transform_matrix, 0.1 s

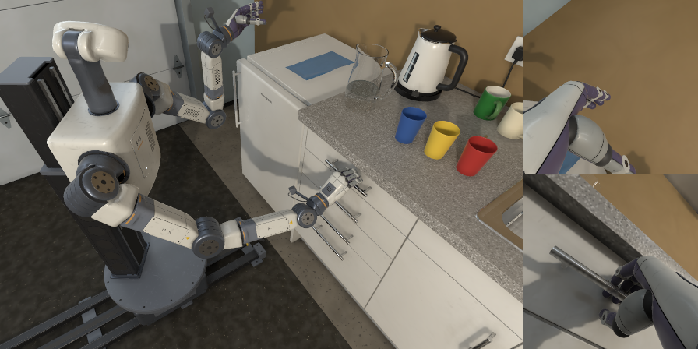R 790 34 25, 80 53 -29, 24 16 96, 14, tips 13 29 123, 22 58 122, 3 58 122, -12 62 120, -28 68 109. L 473 484 405, 98 8 17, 11 -98 -16, 96, tips 15 12 123, 21 -106 124, 4 -106 125, -13 -107 122, -28 -104 102. Base. Camera 478 -734 830, 0 70 -72, 100 1 1
right matrix: -0.555 0.242 0.796 0.790 0.832 0.164 0.530 0.034 -0.002 0.956 -0.292 0.025; gripper: 0.014; thumb: 0.013 0.029 0.123; index: 0.022 0.058 0.122; middle: 0.003 0.058 0.122; ring: -0.012 0.062 0.120; little: -0.028 0.068 0.109
left matrix: -0.158 0.110 0.981 0.473 -0.176 -0.981 0.081 0.484 0.972 -0.160 0.174 0.405; gripper: 0.096; thumb: 0.015 0.012 0.123; index: 0.021 -0.106 0.124; middle: 0.004 -0.106 0.125; ring: -0.013 -0.107 0.122; little: -0.028 -0.104 0.102
base: 0.000 0.000 0.000

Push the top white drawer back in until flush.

right matrix: -0.554 0.240 0.797 0.789 0.832 0.164 0.530 0.032 -0.003 0.957 -0.291 0.027; gripper: 0.065; thumb: 0.014 0.010 0.125; index: 0.020 0.098 0.121; middle: 0.004 0.087 0.125; ring: -0.013 0.086 0.121; little: -0.028 0.083 0.110
left matrix: -0.157 0.110 0.981 0.474 -0.176 -0.981 0.082 0.484 0.972 -0.160 0.174 0.405
